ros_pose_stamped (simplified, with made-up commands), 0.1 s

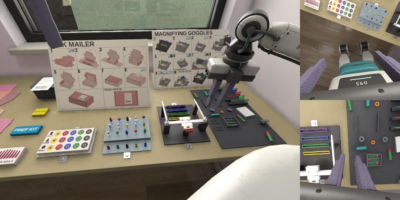R 318 -450 91, 6 -3 -100, -63 -77 -2, 26. L 304 27 386, 0 0 -100, 0 -100 0, 128. Base. Head -33 40. Camera 141 -47 416, 64 -42 -64, -55 -84 0
right_pose: {position: {x: 0.3185, y: -0.4495, z: 0.0907}, orientation: {x: 0.941, y: -0.336, z: 0.032, w: 0.002}}
right_gripper: {position: 0.0255}
left_pose: {position: {x: 0.3037, y: 0.0271, z: 0.3859}, orientation: {x: 1.000, y: 0.000, z: 0.000, w: 0.001}}
left_gripper: {position: 0.1280}
base: {forward: 0.0000, left: 0.0000, turn_left: 0.000}
head: {pan: -0.580, tilt: 0.700}

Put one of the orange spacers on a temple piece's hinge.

right_pose: {position: {x: 0.3132, y: -0.4985, z: 0.0867}, orientation: {x: 0.907, y: -0.421, z: 0.014, w: 0.001}}
left_pose: {position: {x: 0.3038, y: 0.0271, z: 0.3859}, orientation: {x: 1.000, y: 0.000, z: 0.000, w: 0.001}}
base: {forward: -0.0002, left: 0.0000, turn_left: 0.000}
head: {pan: -0.579, tilt: 0.698}
